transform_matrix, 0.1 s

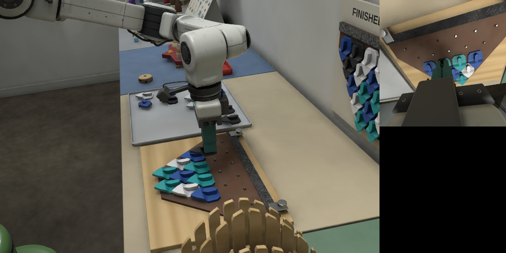R 759 -238 881, 0 0 -100, -7 -100 0, 6. Base. Camera 627 -957 1334, 11 87 -48, 98 -18 -10
matrix: 0.998 -0.067 0.002 0.759 -0.067 -0.998 0.004 -0.238 0.002 -0.004 -1.000 0.881; gripper: 0.006
base: 0.000 0.000 0.000

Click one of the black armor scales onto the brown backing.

matrix: 0.999 -0.041 0.002 0.767 -0.041 -0.999 -0.005 -0.298 0.002 0.005 -1.000 0.876; gripper: 0.000
